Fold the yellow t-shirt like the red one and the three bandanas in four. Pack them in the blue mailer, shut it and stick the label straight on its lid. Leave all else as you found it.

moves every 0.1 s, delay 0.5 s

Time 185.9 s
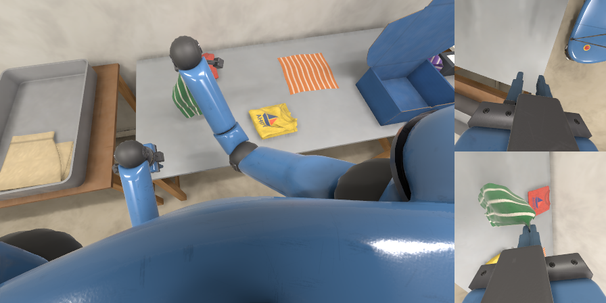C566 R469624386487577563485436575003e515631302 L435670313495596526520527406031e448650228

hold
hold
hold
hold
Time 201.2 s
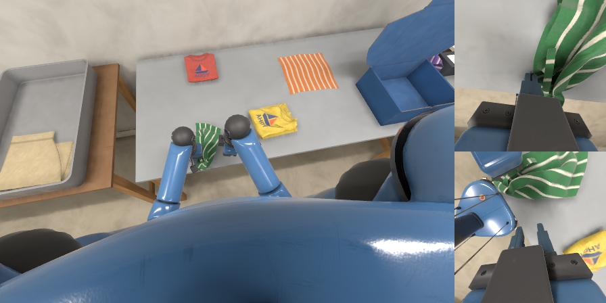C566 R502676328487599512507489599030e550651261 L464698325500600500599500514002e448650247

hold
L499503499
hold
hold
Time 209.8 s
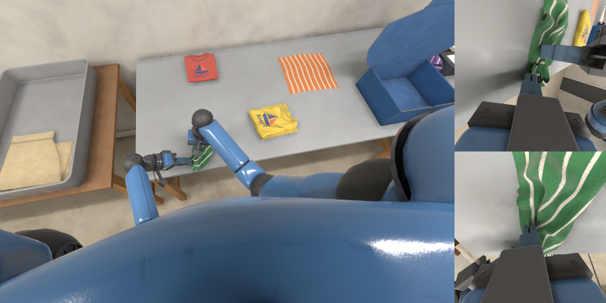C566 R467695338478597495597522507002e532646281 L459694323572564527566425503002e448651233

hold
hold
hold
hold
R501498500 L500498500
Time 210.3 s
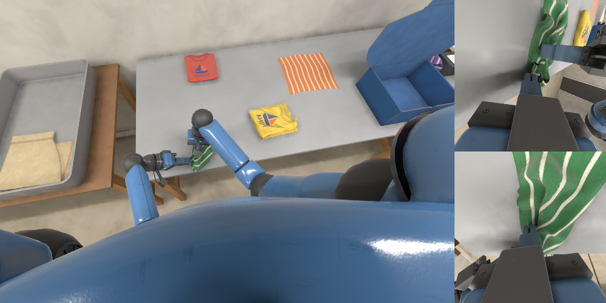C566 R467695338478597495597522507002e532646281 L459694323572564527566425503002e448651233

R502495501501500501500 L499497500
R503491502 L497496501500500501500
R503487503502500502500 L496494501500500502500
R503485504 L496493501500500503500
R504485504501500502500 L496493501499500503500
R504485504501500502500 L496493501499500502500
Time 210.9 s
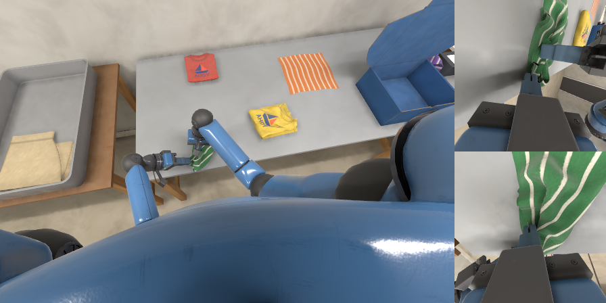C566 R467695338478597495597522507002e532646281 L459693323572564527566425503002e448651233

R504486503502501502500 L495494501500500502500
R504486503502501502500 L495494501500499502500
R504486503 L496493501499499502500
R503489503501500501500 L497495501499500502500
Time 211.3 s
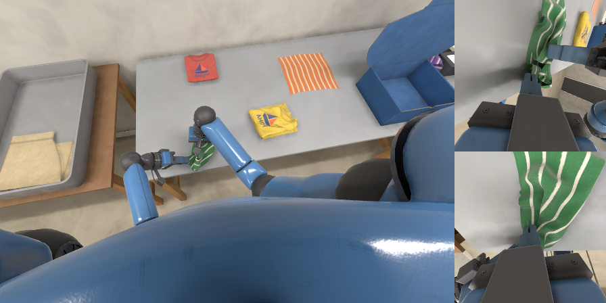C566 R468690340476597497597524508002e533646281 L458691323570566528568427503002e448651233

R501493502 L498497501
hold
R500499500
hold
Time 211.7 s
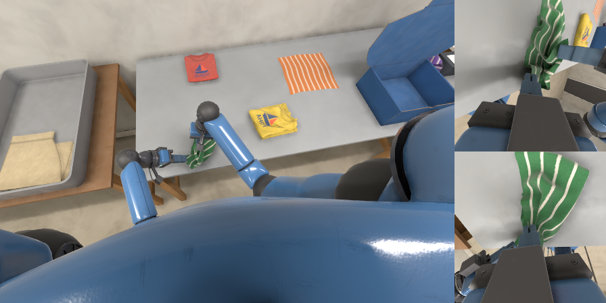C566 R470683341473596500596527507002e534647280 L456688324568568527570429504002e447651234

hold
R501498501 L500498500500499500500
R502497502500502501500 L499496501499498500500
R503494503501504501500 L497493503498497501500
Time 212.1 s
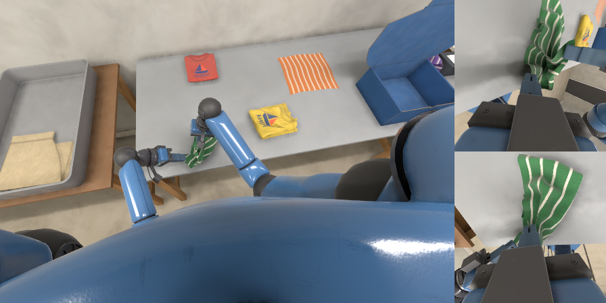C566 R471680342472596501596528508002e534646281 L455687324566570527572430504002e447651235

R504491505501506501500 L495489504498495501500
R506488507500508501500 L493485506497493501500
R507485509500510501500 L491482507496491502500
R508482510501512501500 L490479509495489502500
R509481511501512501500 L490478511495489502500
R509481512501512501500 L490477512495489502500
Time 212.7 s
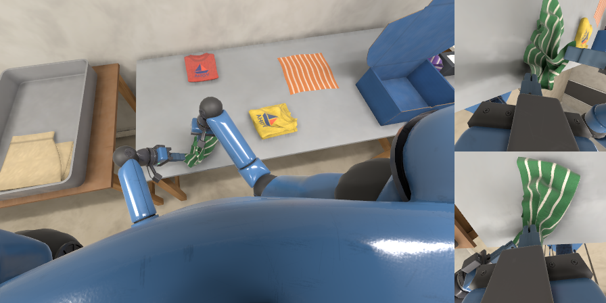C566 R472678343471596502596529505002e535647281 L454685325565571528572431508002e447651235

R509481513501513501500 L490478512495489502500
R508481513501513501500 L491478512495489502500
R508481513501513501500 L492478513495489502500
R508481513501513502500 L493478514495488502500
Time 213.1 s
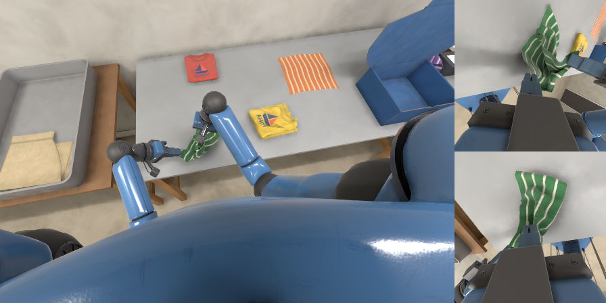C566 R475672347470595507595530491002e535646282 L450678328559574532572434521002e446651237

R507481513501512503500 L494478515496487501500
R506481513502512504500 L495478516498487500500
R506481513503512504500 L494479516499487499500
R506481513503511504500 L494479516500487499500
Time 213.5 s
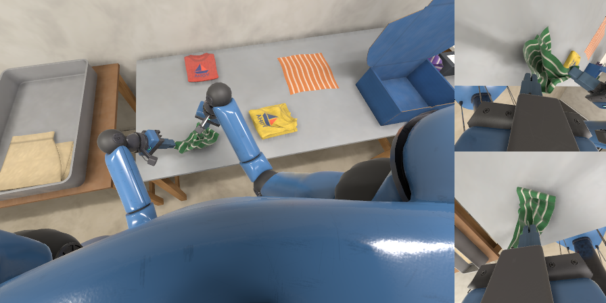C566 R479664352471594514591532473002e535645285 L446668333551578535569438538002e444651243

R506481514503511504500 L494478517500486499500
R506482515503512504500 L494479517500487499500
R506481515503512504500 L494480518500487499500
R505482514503511504500 L494480518499486499500
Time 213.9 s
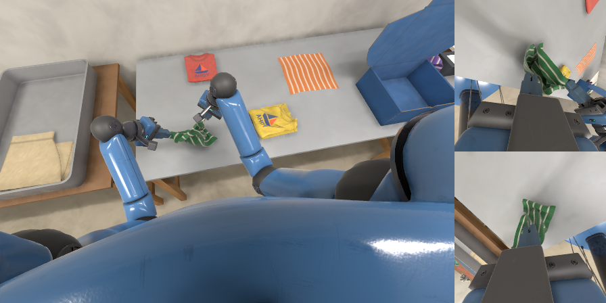C566 R481656357470593521584536459002e534644288 L443659339544581539562442553002e441650251

R505482514503512505500 L494480518499486499500
R504482515503513505500 L493480517500486499500
R504482515503512505500 L493481517500485499500
R503482514503512506500 L494481518501485497500
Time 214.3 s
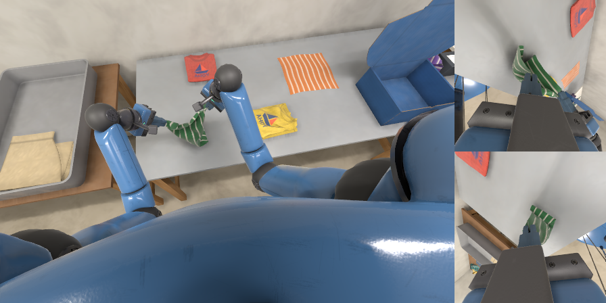C566 R484647364469590532571544445002e534643291 L440649347535581547547441566002e439648258

R502482514502511508500 L494482519502486496500
R502483514502511508500 L495482518503486496500
R502483514502511508500 L496482518503486496500
R501483514502511508500 L496483518503486495500
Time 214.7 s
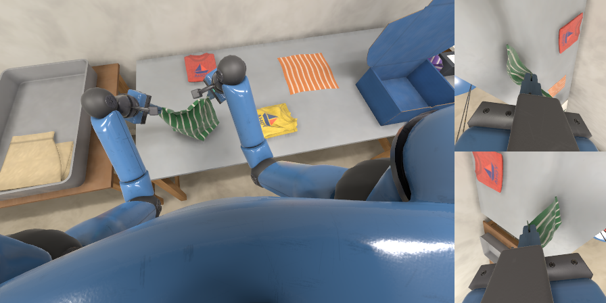C566 R486639371470586541557551435002e533642294 L438640355526581553531441575002e438646267

R501484514502510508500 L496484517504486495500
R501486513502510508500 L497487515503487496500
R500488510502509507500 L498489514503489496500
R500491508502507506500 L498491511502491497500
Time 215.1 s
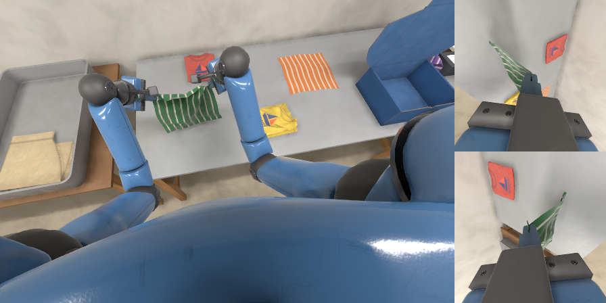C566 R488631377469581549539558429002e532640297 L435632363517579559511439578002e438643274

R499493506501506504500 L498493508502493498500
R499495504501504503500 L499496505501495498500
R499497502500502502500 L499498503501497499500
R500499501500501501500
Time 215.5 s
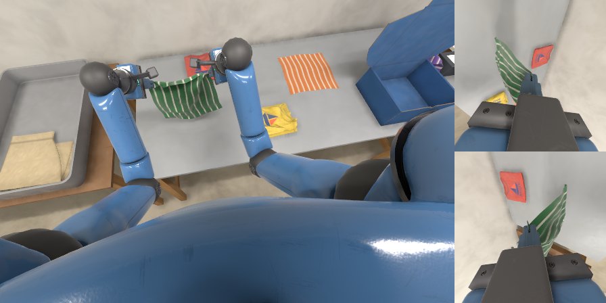C566 R488625383467576556522563426002e531638301 L433626370511575565492435576002e438640279

L500499500500499500500
hold
hold
hold
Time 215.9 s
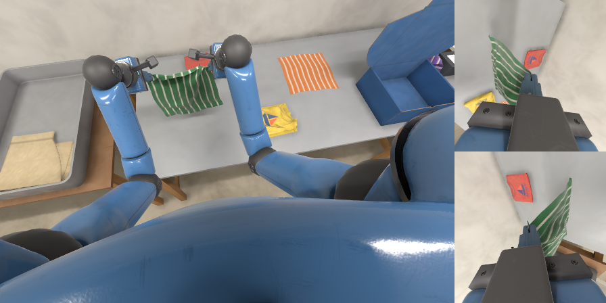C566 R488621386468572561509566426002e531637301 L433622375505573568479434572002e439639282

hold
hold
hold
hold
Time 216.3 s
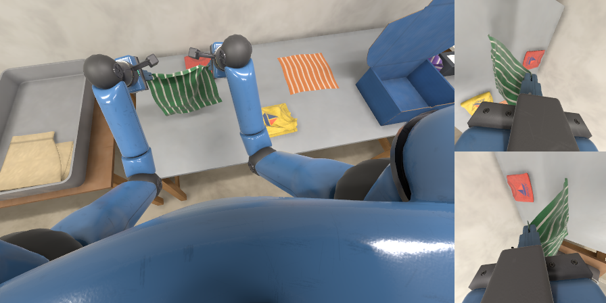C566 R488621387468572561507566426002e531637302 L432622375504573569478434571002e439639282

hold
hold
hold
hold
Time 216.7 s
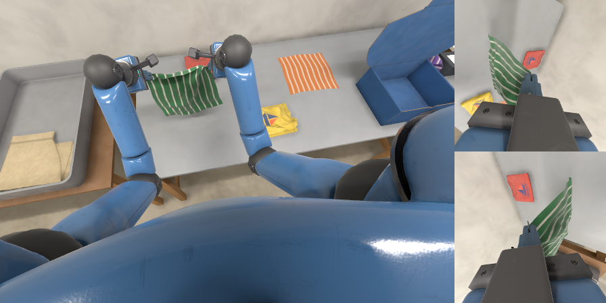C566 R488621386468572561507566426002e531637302 L432622375504573569478434571002e439639282

hold
hold
hold
hold
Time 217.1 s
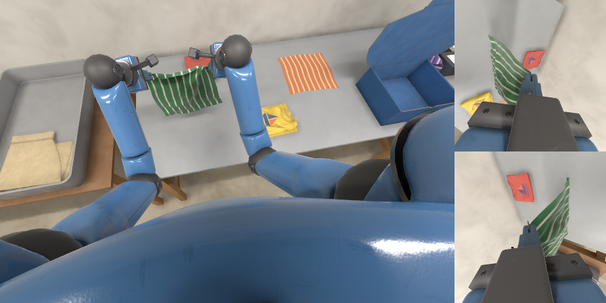C566 R488621386468572561507566426002e531637302 L432622375504573569478434571002e439639282

hold
hold
hold
hold
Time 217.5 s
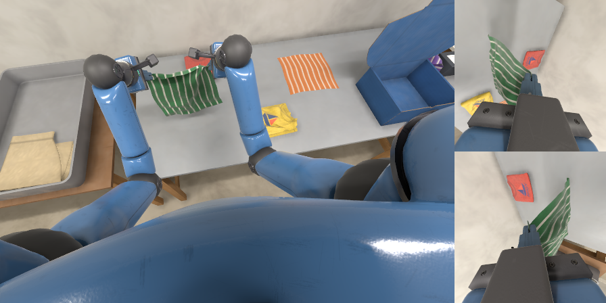C566 R488621386468572561507566426002e531637302 L432622375504573569478434571002e439639282

hold
hold
R500500501 L499501501
R499502502 L498502502
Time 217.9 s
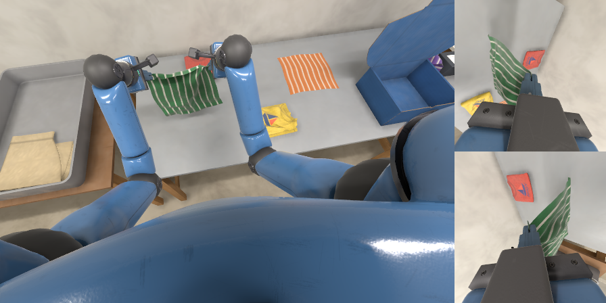C566 R488621386468572561507566426002e531637302 L432622375504573569478434571002e439639282

R499505504 L497505504
R499508506500500499500 L496508505499500500500
R500512508499500499500 L496513506
R501516507499501499500 L496516505499500501500
R503520501499501498500 L498519500498500501500
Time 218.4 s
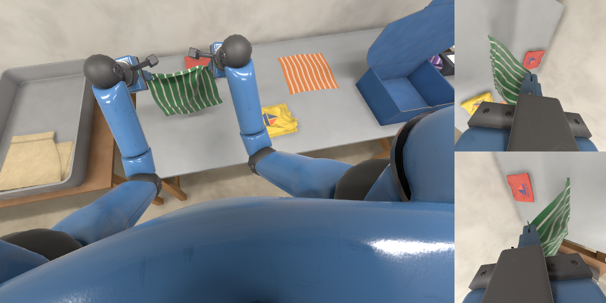C566 R488621387468572561507566426002e531637302 L432622376504573569478434572002e439639282

R503521494498500498500 L500521494498499501500
R504520488498500499500 L501520488498499501500
R504518484498500499500 L502518484497500501500
R504517483498500498500 L503517483
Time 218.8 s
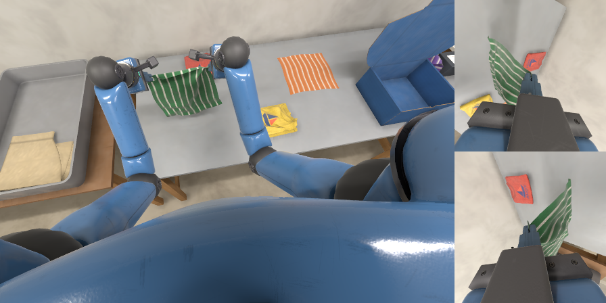C566 R488626390468573560508566425002e531637302 L431627378504573568478435572002e438639282

R504517484498500498500 L503517483498500500500
R504518484 L503517483498499500500
R504517483499501499500 L503517483498499500500
R504516483498501499500 L504517483498500501500
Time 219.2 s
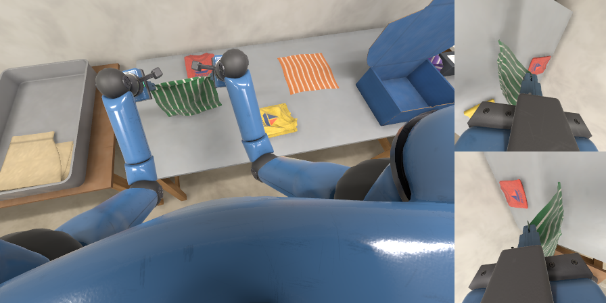C566 R489634388470575559509564423002e533640297 L430635376503575566478436574002e439642276

R504516483498500499500 L504516483498500501500
R504517483 L503516483498500500500
R503517483499500499500 L503516482498500500500
R503516483498500499500 L503517482
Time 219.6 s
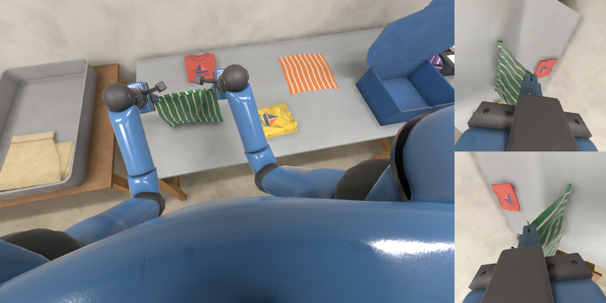C566 R490643379472577557511561422002e536644290 L432644367502578563479439576002e441645268

R504516482 L503517483499500500500
R504517482 L504516483498500500500
R504516483499500499500 L504516482
R504516483498500499500 L504516482499499501500
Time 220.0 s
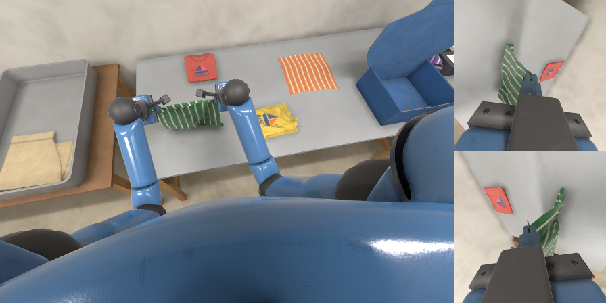C566 R492649373473579555511560420002e539647282 L433650361502579561479441578002e443648260

R504516483 L503516483499499501500
R504516483499501499500 L503516483498500500500
R504517482 L504517482
R503517482499500499500 L504517482498500500500
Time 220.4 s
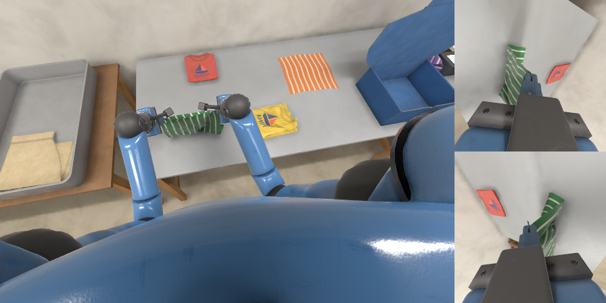C566 R493657365474580554512558420002e543649273 L435658353502581559479443579002e444650250

R504516482498500499500 L503516483
R504516483 L503515483499500501500
R503516483499500499500 L504516483499500501500
R504516482 L504516482
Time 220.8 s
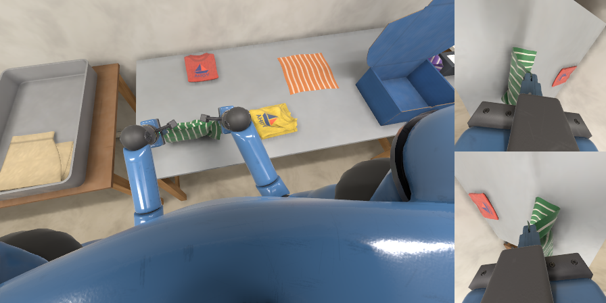C566 R495664358475581552512556418002e547651266 L437665346501582557479444580002e446651240

R504516482499500499500 L504516482499500500500
R504516483 L504516482498500500500
R503516483499500499500 L503516483
R503516482 L503516483499499501500
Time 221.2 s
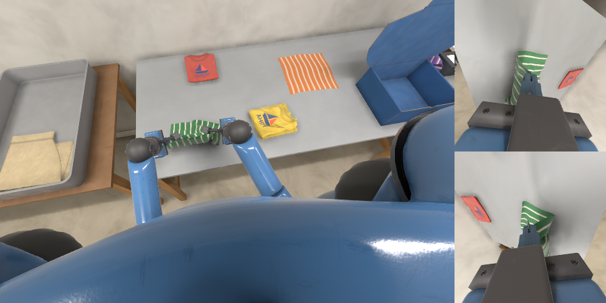C566 R497673349477583551513554417002e552651258 L438673337501583556480446581002e447651230

R504516482499500499500 L504516482499499501500
R504516482 L504516482
R504515482499500499500 L504515482499500500500
R504515481498500499500 L504514481498500501500
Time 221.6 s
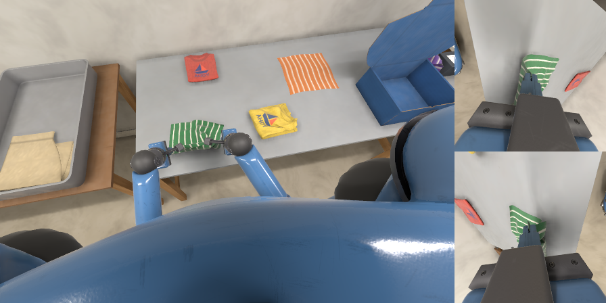C566 R498680341478584550513554417002e557650251 L440680329500584554480447582002e448650221

R504514482 L504514481
R504512482499501499500 L503513482499500500500
R504511483 L503511483499500500500
R503509486499500499500 L503508486499500501500
